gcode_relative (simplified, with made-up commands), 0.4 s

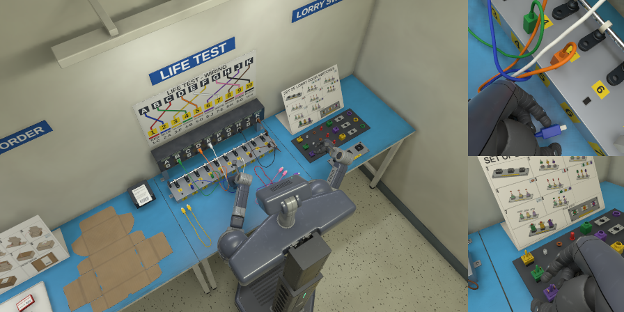R 395 -511 175, 50 41 -76, 64 -77 0, 12, tips 15 28 124, 15 66 125, 7 43 74, -10 40 66, -21 39 60. L 564 -97 26, 40 -60 -69, -34 -80 50, 12, tips 15 -28 124, 15 -66 125, 7 -43 74, -10 -40 66, -21 -40 59. Base. Camera -351 401 1855, 48 -25 -84, -53 -85 -5

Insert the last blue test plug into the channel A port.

T1 G91 G1 X0.0 Y0.0 Z0.0 A0.0 B0.0 C0.0 S11.0
T2 G91 G1 X0.1 Y-0.6 Z-2.7 A0.0 B0.0 C0.0 S12.3
